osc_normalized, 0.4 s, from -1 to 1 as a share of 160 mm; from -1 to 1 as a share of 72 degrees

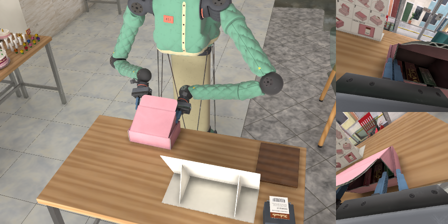R 521 -122 114, 84 14 -52, 0 -97 -26, 24. L 563 109 98, 96 -2 -26, -1 -100 4, 2. Base. Camera 2029 634 1346, -74 -29 -61, -32 95 -6

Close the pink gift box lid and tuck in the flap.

[-0.041, -0.104, 0.077, 0.220, 0.302, 0.109, 0.57, 0.001, -0.003, 0.000, 0.000, 0.000, 0.000, 1.00, 0.000, 0.000, 0.000]
